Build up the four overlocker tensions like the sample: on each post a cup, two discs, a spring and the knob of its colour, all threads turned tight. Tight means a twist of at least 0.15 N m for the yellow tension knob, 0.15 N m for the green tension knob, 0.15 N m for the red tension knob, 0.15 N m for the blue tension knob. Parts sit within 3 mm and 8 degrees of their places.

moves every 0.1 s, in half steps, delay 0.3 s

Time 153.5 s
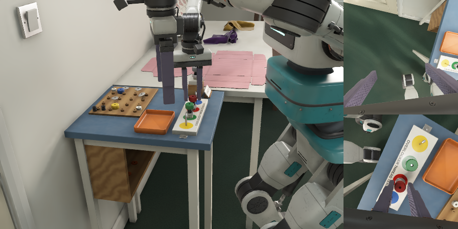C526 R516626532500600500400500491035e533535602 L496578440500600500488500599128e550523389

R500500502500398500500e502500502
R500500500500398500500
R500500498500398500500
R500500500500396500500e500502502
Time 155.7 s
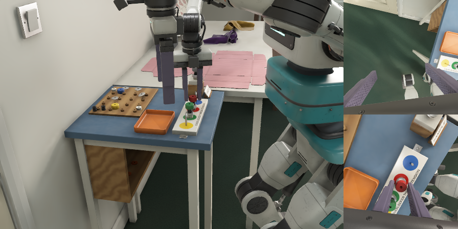C526 R516626532500600500600500509035e532539603 L496578440500600500488500599128e550523389

hold
R498500500500500500492
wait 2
R498500500500544500500e500492498
R498500500500590500500
R500500500500604500500
R500500500500604500500
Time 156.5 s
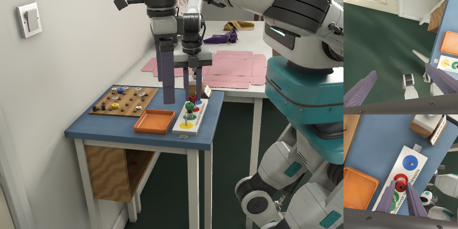C526 R516626532500600500600500504028e532538603 L496578440500600500488500599128e550523389

R500500500500604500500e500492496
R500500500500606500500
R500500500500606500500
R500500500500604500500
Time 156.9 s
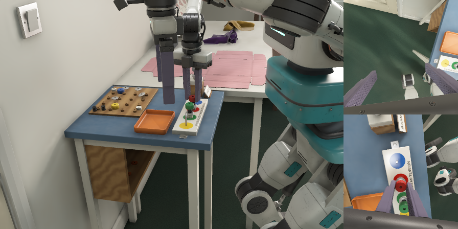C526 R516626532500600500580500440028e532538603 L496578440500600500488500599128e550523389

R500500500500604500500e500494498
R500500500500604500500
R500500498500604500500
R500500498500604500500e500494498
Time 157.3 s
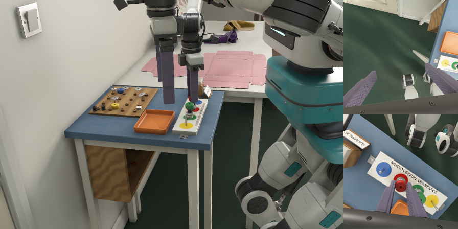C526 R516626532500600500512500401028e533537603 L496578440500600500488500599128e550523389

R500500498500604500500
R500500498500598500500
R500500498500560500500
R498500498500520500500
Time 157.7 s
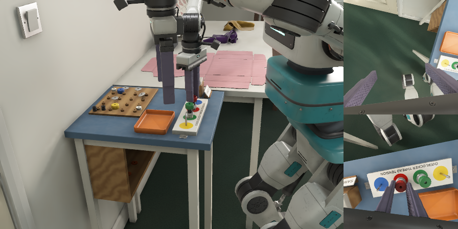C526 R516626533500600500437500422028e533536602 L496578440500600500488500599128e550523389

R498500500500506500500
hold
hold
R498500500500502500510
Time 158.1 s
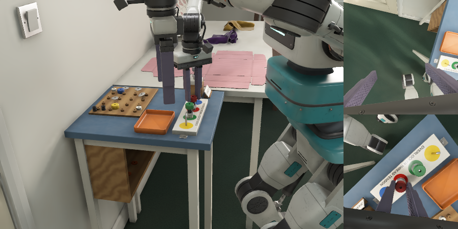C526 R516626532500600500409500458028e533536602 L496578440500600500488500599128e550523389

R498500500500502500507
hold
hold
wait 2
R502498500
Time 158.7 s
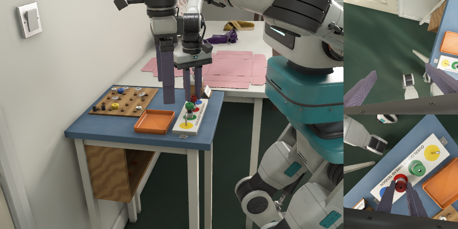C526 R516626532500600500409500458029e533536602 L496578440500600500488500599128e550523389

R502484500
R496470500500502500491
R474472504500506500500
R442474509500512502500e502486498
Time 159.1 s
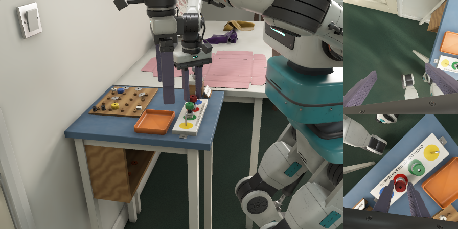C526 R516626532500600500409500459035e533536602 L496578440500600500488500599128e550523389

R420490515500518500500e494494490
R406506518500520500500e486504484
R400514520500520500500
R398514520500520500500
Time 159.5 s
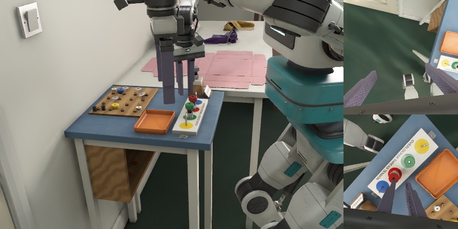C526 R508620534500600500406500465026e534534602 L496578440500600500488500599128e550523389

R398518520500522502500
R402522518500522502500
R414526515500520502500
R430530513500520502500
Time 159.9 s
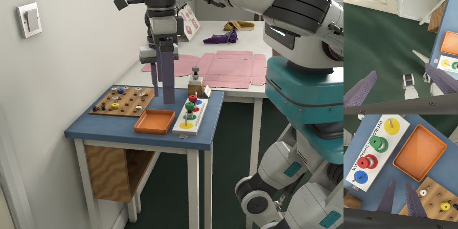C526 R486623538501600500402501480026e529536597 L496578440500600500488500599128e550523389

R454532509500518502500
R474530504500516502500
R490518502
hold
